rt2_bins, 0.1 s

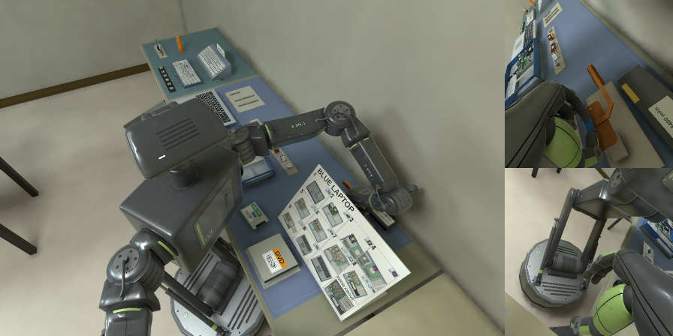R 352 -222 896, 0 0 -100, -91 41 0, 56, tips 15 11 124, 24 82 126, 6 83 125, -10 40 66, -22 39 60. L 436 357 877, -1 -1 -100, 82 -57 0, 8, tips 18 -30 107, 18 -61 108, 6 -45 63, -10 -43 56, -22 -41 51. Base. Camera 383 -272 1737, -33 55 -77, 87 49 -2

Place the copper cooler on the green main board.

0 128 128 128 128 128 128 105 128 128 128 128 128 128 128 128 128 128 128 128 128 128 128 121 137 132 128 128 119 255 128 128 128 128 128 128 128 128 128 128 128 128 128 128 128 128 128 128
